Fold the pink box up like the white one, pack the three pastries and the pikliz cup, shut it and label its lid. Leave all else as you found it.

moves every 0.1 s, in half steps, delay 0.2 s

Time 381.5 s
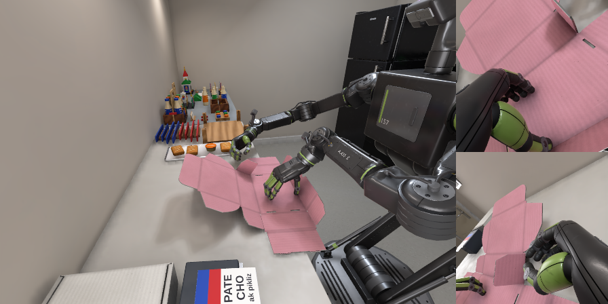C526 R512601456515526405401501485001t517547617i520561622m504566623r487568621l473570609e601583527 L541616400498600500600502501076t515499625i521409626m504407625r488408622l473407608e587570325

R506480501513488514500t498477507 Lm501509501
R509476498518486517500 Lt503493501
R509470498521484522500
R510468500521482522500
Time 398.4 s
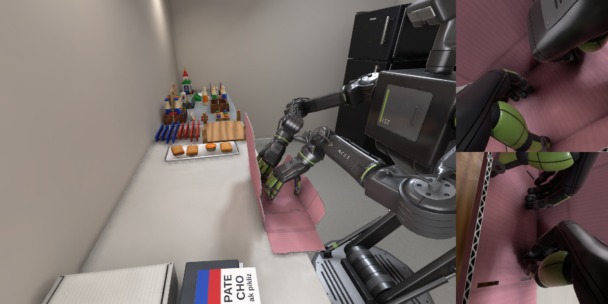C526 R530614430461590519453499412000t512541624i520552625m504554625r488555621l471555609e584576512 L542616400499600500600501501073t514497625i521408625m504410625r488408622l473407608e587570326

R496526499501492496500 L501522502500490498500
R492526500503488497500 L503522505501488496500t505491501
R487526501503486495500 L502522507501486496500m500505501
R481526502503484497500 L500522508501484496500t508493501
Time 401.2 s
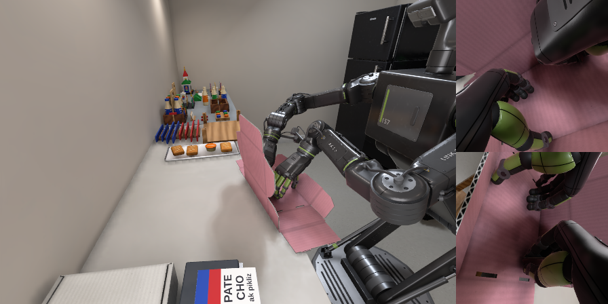C526 R524614429457590504487498401000t514542624i520554625m504553624r488553620l472554608e583571516 L545616405499600500593501536067t518492625i521408625m504411625r488408622l473407608e583575339

L505518503500500498500t502519498e532572520
Lt502520498e534570523
L505516505t501521497m500495501e536568528
Lt500517498i500501501m500497501r500501500e536564529
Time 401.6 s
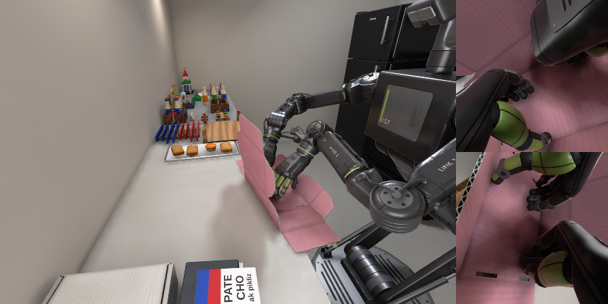C526 R524614429457590504487498401000t514542624i520554625m504553624r488553620l472554608e583571516 L544616405499600500593501537068t517492625i521408625m503410625r488408622l473407608e587584342

L502494499500510500500t499512498m501498500
L497460489498522500500t498508499i500503500m501500500
R495526505 L486424480499530504500t497498500i500505500m501503500
L481408477499534504500t499484501i500507500m500505500
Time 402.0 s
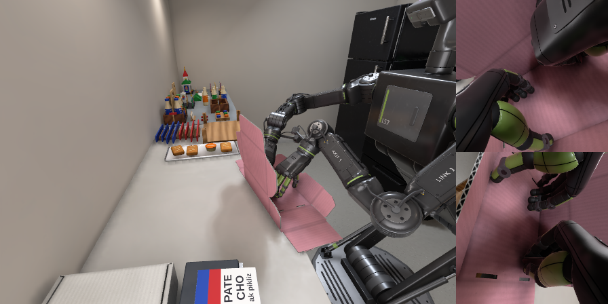C526 R525614429457590504488498401000t514542624i520554625m504553625r488553620l472554608e583571516 L545614404499600500595501533074t518498625i521409626m504408626r488409622l473407608e592594346

L487422478499532504500t500479500i500509500m500506499e484456463
L494448482501526504500t499504500i500496500m500498500
L501472488503518505500t499511499m500496500
L506486491503514505500
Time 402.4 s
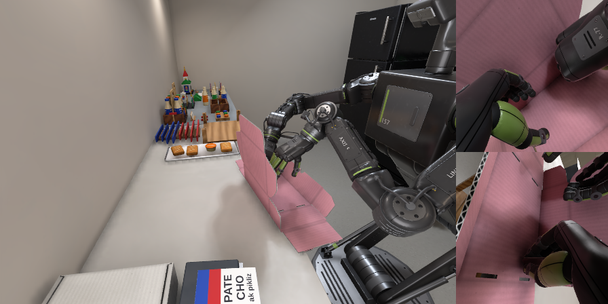C526 R525614429457590504488498401000t514542624i520554625m504553625r488553620l472554608e583571516 L542597400496600499599504510053t516484625i521418626m504414625r488409622l473407608e588586339

L513496491504514507500
L517502488504518507500
L524504485506524510500
L531504483507528514500
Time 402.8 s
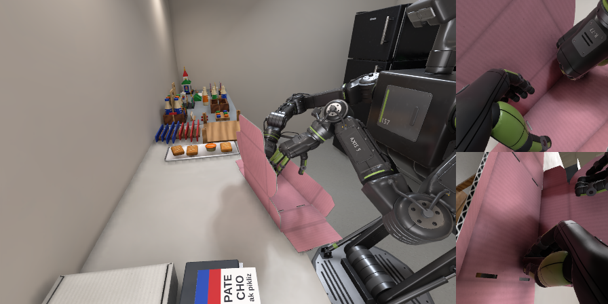C526 R525614429457590504488498401000t514542624i520554625m504553625r488553620l472554608e583571515 L544594398491600503600509498072t515497624i521410626m504410625r488409622l473407608e590585333

L534504480509532515500
L534504480511532515500e567520436
L536504480511532515500
L535504482509532515500
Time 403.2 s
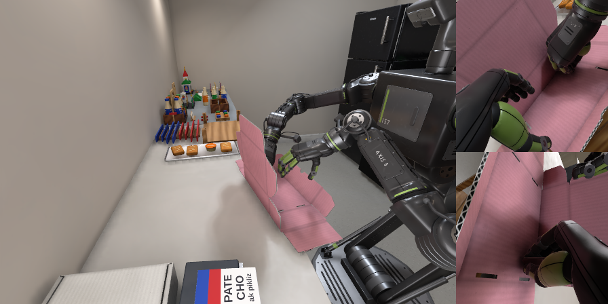C526 R525614429457590504488498401000t514542624i520554625m504553625r488553620l472554608e583571516 L551594395482598511595520476072t515497624i521410626m504410625r488409622l473407608e600588321

L533504481509532515500
L531504481509532515500
L532506479509532515500
L533506481511532515500
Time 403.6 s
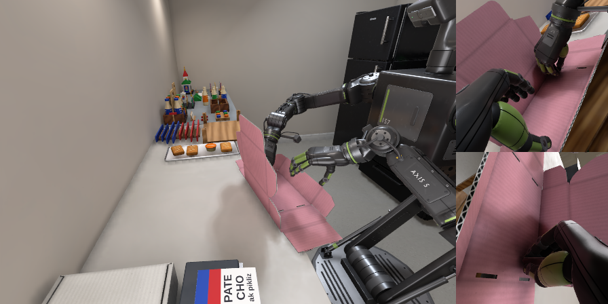C526 R525614429457590504488498401000t514542624i520554625m504553625r488553620l472554608e583571516 L559595391475594522584533456072t515497624i521410626m504410625r488409622l473407608e616589307

L533506481511532515500
L533504481509534515500
L531504483509532515500
L529504484509530515500
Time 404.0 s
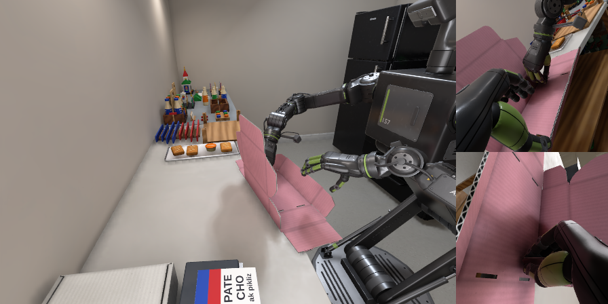C526 R525614429457590504488498401000t514542624i520554625m504553625r488553620l472554608e583571516 L567596387471589535566545440072t515497624i521410626m504410625r488409622l473407608e633581294

L520504486507524512500
L506502491504514507500
L499510496503512503500
L495520497501514502500
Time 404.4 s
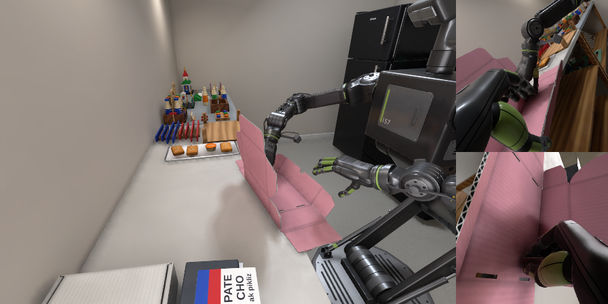C526 R525614429457590504487498401000t514542624i520554625m504553625r488553620l472554608e583571516 L573597384470584545548554431072t515497624i521410626m504410625r488409622l473407608e643567286

L483534496501514502500
L470544495500516500500
L458530496500516500500e471540518
L445504499500514500500
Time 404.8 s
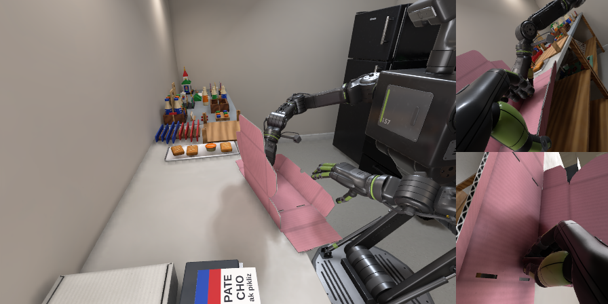C526 R525614429457590504487498401000t514542624i520554625m504553625r488553620l472554608e583571516 L572602383473583549540556427072t515497624i521410626m504410625r488409622l473407608e643567286

L433486504500514500500
L429480513500514498500
L432482535501516496500
L442490560501516494500
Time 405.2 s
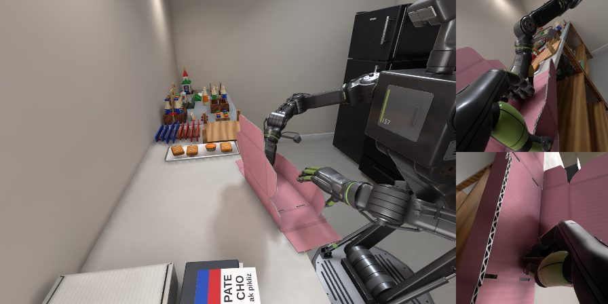C526 R524614429457590504487498401000t514542624i520554625m504553625r488553620l472554608e583571516 L560603383479583552532556423074t516498624i521410626m504410625r488409622l473407608e634575291

L465500574501512494500t499497501
L489512578501508494500
L508518566501504494500t500497501e469512527
L522520551501504494500t500497500e486508515
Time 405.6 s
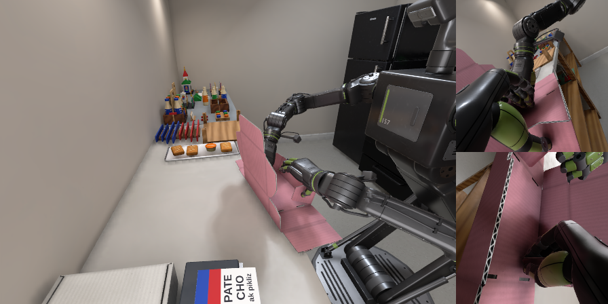C526 R524614429457590504487498401000t514542624i520554625m504553625r488553620l472554608e583571516 L551601396488583555526556421074t515498624i521410626m504410625r488409622l473407608e617582301

L521516530t501497500
L509508513502500499500
L502486500502498500500
L503462495499494504500
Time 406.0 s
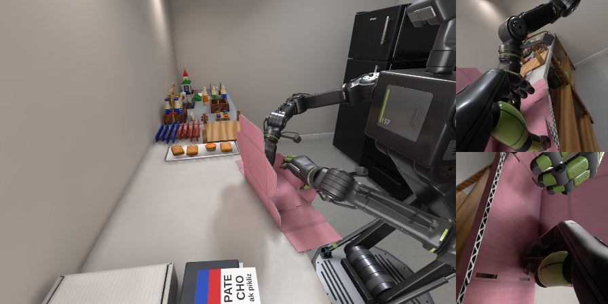C526 R524614429457590504488498401000t514542624i520554625m504553625r488553620l472554608e583571515 L555605405492583555526555421071t514495625i521410626m504410625r488409622l473407608e613584305

L506444491496492507500t502500500
L509436490496490509500
L509440490498490508500t502501500
L506454493499494506500
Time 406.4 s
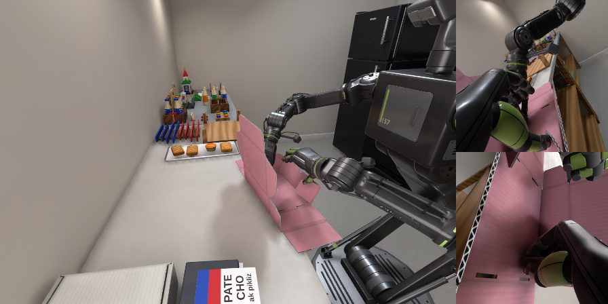C526 R524614429457590504488498401000t514542624i520554625m504553625r488553620l472554608e583571516 L556596404486583554527556421070t515495625i521410626m504410625r488409622l473407608e614581303

L501474496t500501500
L498492500500498500500t499501500
hold
hold
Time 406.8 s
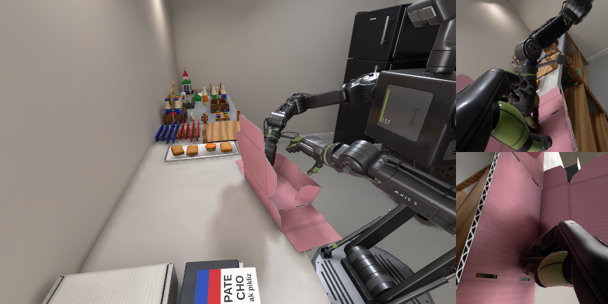C526 R524614429457590504488498401000t514542624i520554625m504553625r488553620l472554608e583571516 L557587402481583552528556422071t516496625i521410626m504410625r488409622l473407608e614574299

hold
hold
hold
L494502501
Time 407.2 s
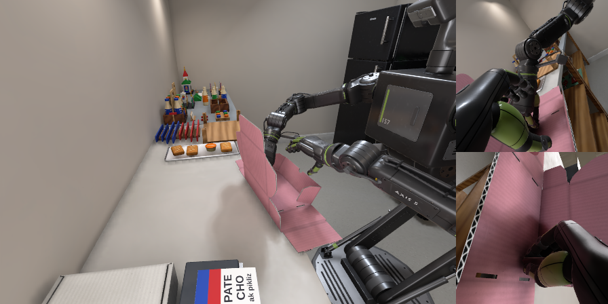C526 R524614429457590504488498401000t514542624i520554625m504553625r488553620l472554608e583571516 L557587403481583552529556422072t515496625i521410626m504410625r488409622l473407608e615574299

L492502500
L494502501
hold
hold
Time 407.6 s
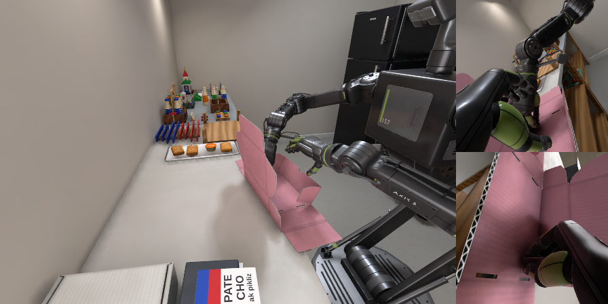C526 R524614429457590504488498401000t514542624i520554625m504553625r488553620l472554608e583571516 L557588403481583552529556422072t515496625i521410626m504410625r488409622l473407608e614575299

L503506503497488497500
L509510506495476497500
L513510507495470497500
L515512508495466495500
L512512509495464495500
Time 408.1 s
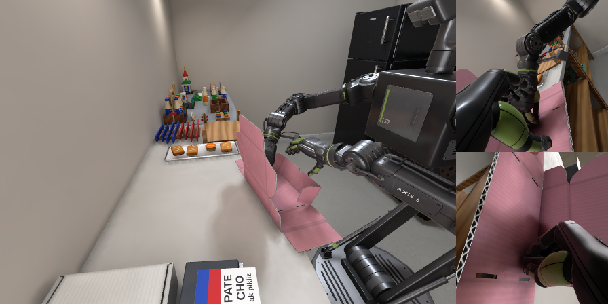C526 R524614429457590504488498401000t514542624i520554625m504553625r488553620l472554608e583571516 L558589403477584549536554424072t515496625i521410626m504410625r488409622l473407608e615573298

L510512509495462495500
L510512509495462497500
L510512509495462497500
L510512509495464495500
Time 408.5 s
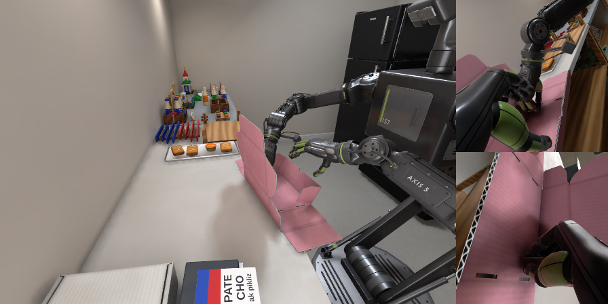C526 R524614429457590504488498401000t514542624i520554625m504553625r488553620l472554608e583571516 L561592404469587538557549434072t515496625i521410626m504410625r488409622l473407608e616581302

L510510509493464494500
L509510506495468497500
L505508505497476497500
L501510502497484497500e485512529
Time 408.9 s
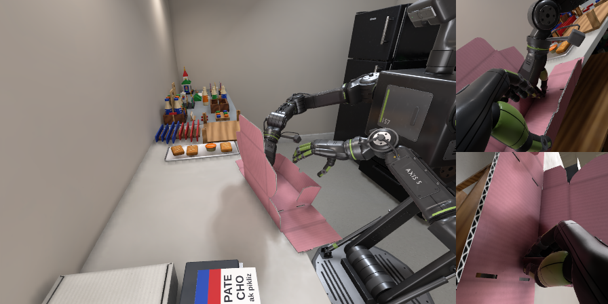C526 R524614429457590504488498401000t514542624i520554625m504553625r488553620l472554608e583571515 L564594406463589526575545451072t515496625i521410626m504410625r488409622l473407608e612592312

L496512501497490497500
L480528497498494500500
L467544494498496500500
L459536490
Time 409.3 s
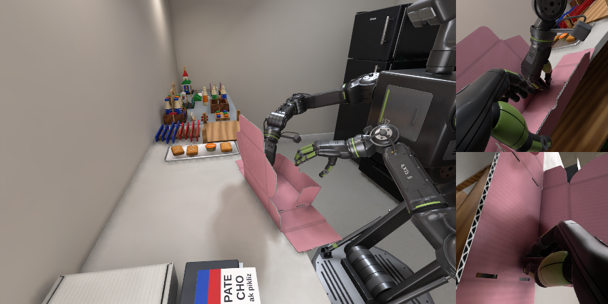C526 R524614429457590504488498401000t514542624i520554625m504553625r488553620l472554608e583571515 L565596406462590519582543461072t515496625i521410626m504410625r488409622l473407608e610597319

L457514489
L455494489
L455484489
L477466492
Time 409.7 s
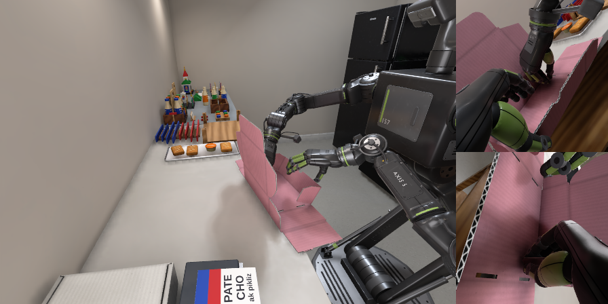C526 R524614429457590504488498401000t514542624i520554625m504553625r488553620l472554608e583571515 L557603404461591517582542462072t515496625i521410626m504410625r488409622l473407608e612597317

L504448499
L516450494499502498500e477472494
L514466479497502495500
L506484450496502491500
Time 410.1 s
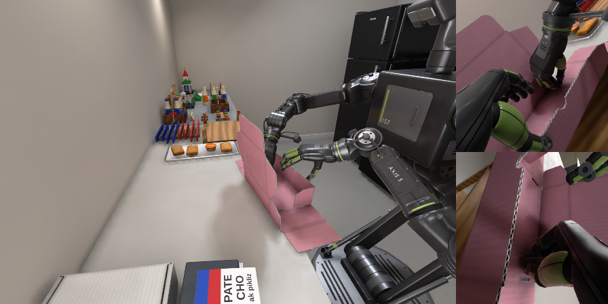C526 R524614429457590504488498401000t514542624i520554625m504553625r488553620l472554608e583571516 L553596403461591517582542462073t515497625i521410626m504410625r488409622l473407608e608593317

L500500426493504486500
L498506409492506484500
L498508401490506481500
L498508399490506481500
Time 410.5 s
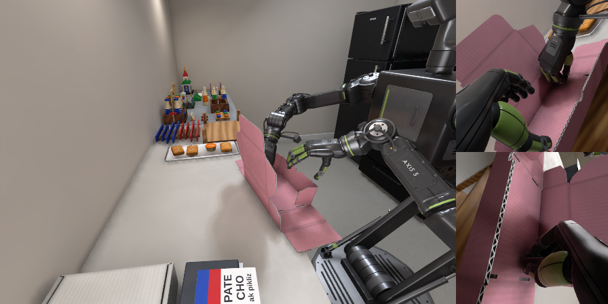C526 R524614429457590504488498401000t514542624i520554625m504553625r488553620l472554608e583571515 L556591393468593515584536459072t515497625i521410626m504410625r488409622l473407608e611585308

L496508400490506481500
L484514405492508484500
L470522414495512488500
L450532426496516493500
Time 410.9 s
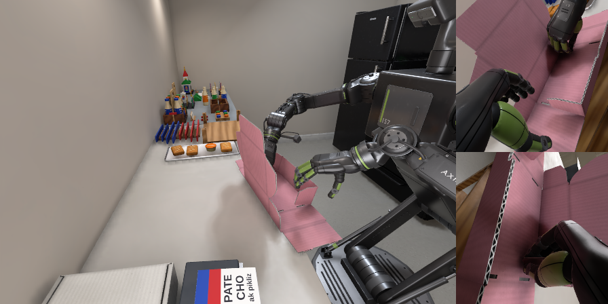C526 R524614429457590504487498401000t514542624i520554625m504553625r488553620l472554608e583571516 L557593371481598509586521453072t515497625i521410626m504410625r488409622l473407608e625572293

L433540436497520495500
L427544445499522498500
L430540452500520500500
L453526472500512502500
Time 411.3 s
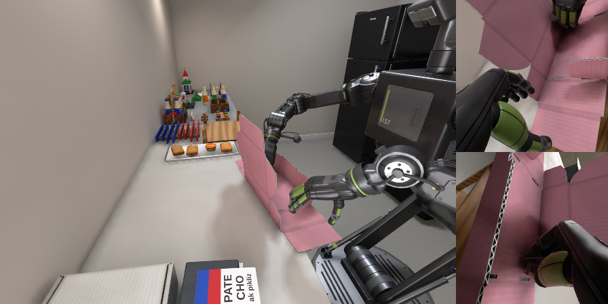C526 R524614429457590504487498401000t514542624i520554625m504553625r488553620l472554608e583571516 L548599353489599508581514443072t515497625i521410626m504410625r488409622l473407608e630569290

L482510491
hold
hold
hold
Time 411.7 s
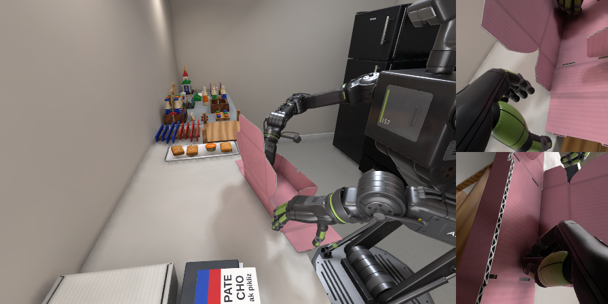C526 R524614429457590504487498401000t514542624i520554625m504553625r488553620l472554608e583571516 L539605346489599509575514435072t515497625i521410626m504410625r488409622l473407608e626572292

L483512502500504500500
L471522507500506500500
L475524525
L490518541
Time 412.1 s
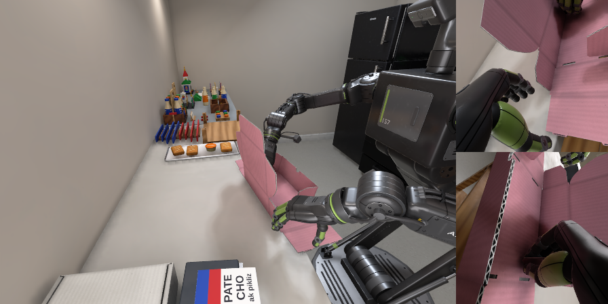C526 R524614429457590504487498401000t514542624i520554625m504553625r488553620l472554608e583571516 L538606346489599509574514435072t515497625i521410626m504410625r488409622l473407608e625572293

L516512543500498500500
L539508541498494500500
L553502546499490498500
L554500559499486496500i501500500
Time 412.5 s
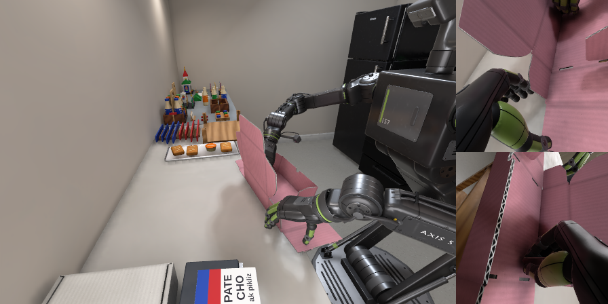C526 R524614429457590504488498401000t514542624i520554625m504553625r488553620l472554608e583571516 L536610353489599509574514434072t515497625i520410626m504410625r488409622l473407608e622575295

L545500575497480495500
L532500588495476495500
L511500587500472500500e452538546
L495502577504470507500
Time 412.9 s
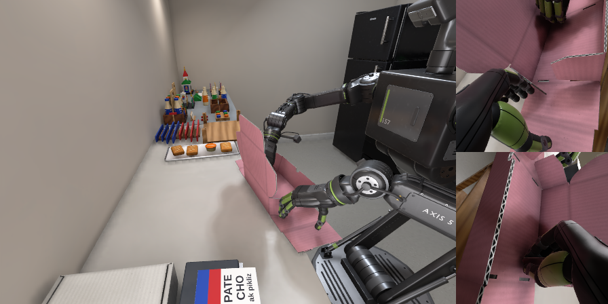C526 R524614429457590504487498401000t514542624i520554625m504553625r488553620l472554608e583571516 L547611366490599507581512442072t515497625i520410626m504410625r488409622l473407608e623577296

L483502568504472509500i501499500
L473502559504474507500
L461502550501476502500
L457502539500480500500i499500500
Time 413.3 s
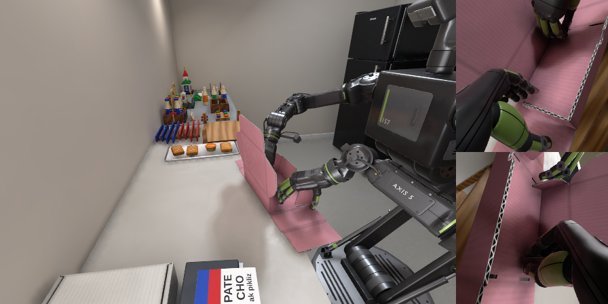C526 R524614429457590504488498401000t514542624i520554625m504553625r488553620l472554608e583571515 L548611383486599506591515461072t515497625i521410626m504410625r488409622l473407608e613587307

L472500522500488500500
L491496504
L507468487500508502500
L518440478500518502500
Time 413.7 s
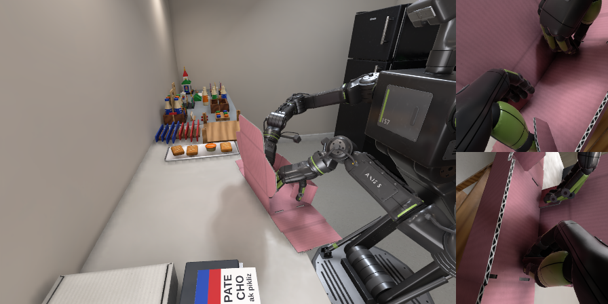C526 R524614429457590504488498401000t514542624i520554625m504553625r488553620l472554608e583571515 L541611391484599504595517475073t515497625i521410626m504410625r488410622l473407608e605591318

L522432470501522502500
L520440468503522503500
L517462463505520505500
L514484460508520510500
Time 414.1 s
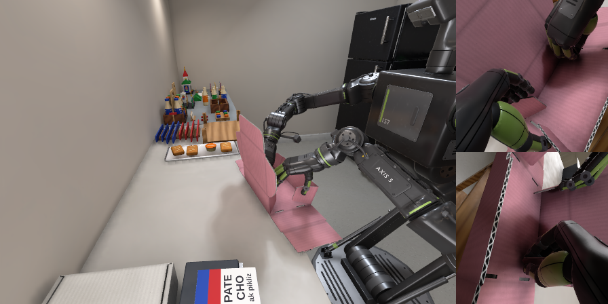C526 R524614429457590504488498401000t514542624i520554625m504553625r488553620l472554608e583571515 L544600387482598506592519465072t515497625i521410626m504410625r488409622l473407608e606586312

L514496450511522513500
L514496442513526515500
L515496438514528518500
L517498440514528518500
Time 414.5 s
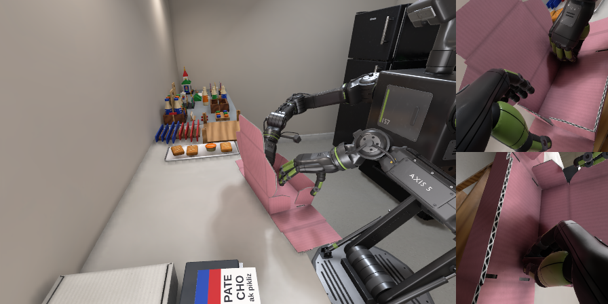C526 R524614429457590504488498401000t514542624i520554625m504553625r488553620l472554608e583571516 L548595379477596515584527452072t515497625i521410626m504410625r488409622l473407608e618581300

L517504447513524515500
L516510452513520514500
L516514452512520511500e556464481
L518518453510518509500e550482490
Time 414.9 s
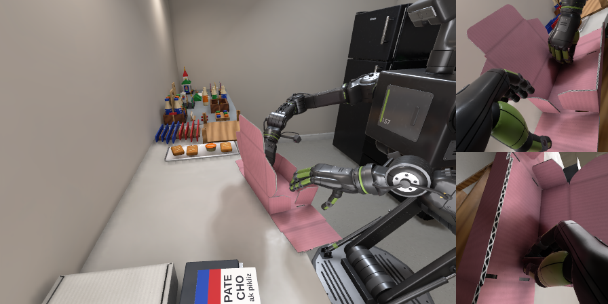C526 R524614429457590504487498401000t514542624i520554625m504553625r488553620l472554608e583571516 L552595366469591529568542440072t515497625i521410626m504410625r488409622l473407608e638569288

L522524454510516509500e548498496
L524528454510516509500e541506500
L528534451513518507500
L532536446514520510500
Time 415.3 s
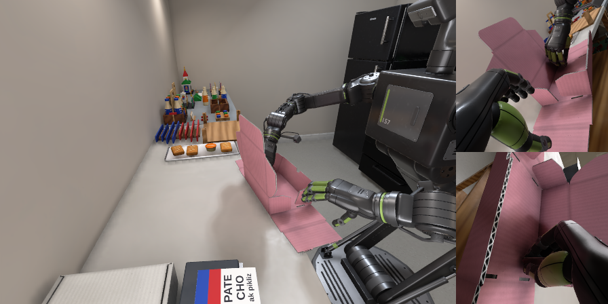C526 R524614429457590504487498401000t514542624i520554625m504553625r488553620l472554608e583571516 L557598356466585540556552435072t515497625i521410626m504410625r488409622l473407608e650564285

L535538441514522510500e544564521
L535538443512520509500e537584532
L530534452511518507500e525576533
L518522476505512503500e509544521
